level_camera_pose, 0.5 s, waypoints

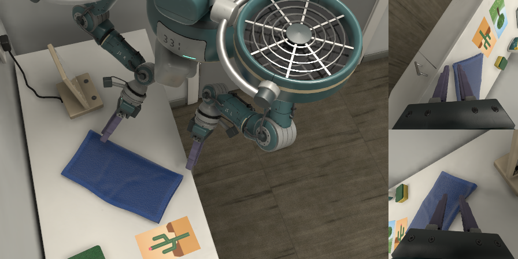R -233 1373 772, -55 70 -44, -5 50 86, 29. L 19 1379 684, -26 84 -47, -40 -54 -74, 20. Camera 1439, 2 87 50, 100 -2 0
R442843443445570456495550586029 L505845421474584453460446426020

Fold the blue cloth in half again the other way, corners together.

R448840427448559439443529577060 L533842417474584452460446426020
